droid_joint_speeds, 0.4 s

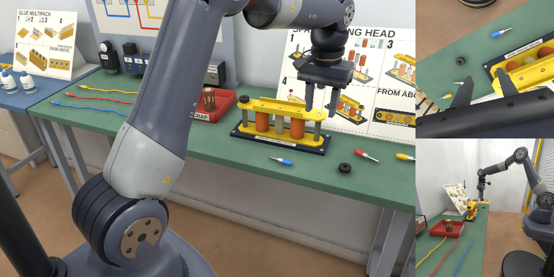R joints 5 42 64 0 75 -11, 593 -45 154, 0 1 -100, -10 99 1, 46. Torso joints 470. Camera -81 -358 565, 57 61 -56, 68 -72 -9

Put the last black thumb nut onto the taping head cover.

[0.29, 0.19, 0.06, 0.01, -0.25, -2.08, 0.58, 0.000]
